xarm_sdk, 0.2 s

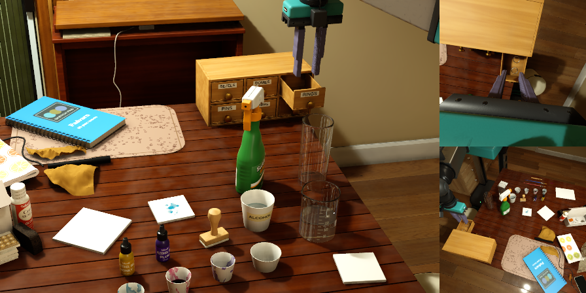R 775 265 154, 3 0 -100, 6 -100 0, 35. Camera -578 764 750, 85 -18 -49, -20 -98 2
arm.set_servo_cartesian([774.8, 265.2, 154.4, 180.0, -1.9, 3.6])
arm.set_gripper_position(231)

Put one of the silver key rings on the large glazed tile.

arm.set_servo_cartesian([796.8, 266.4, 154.3, 180.1, -0.4, 3.6])
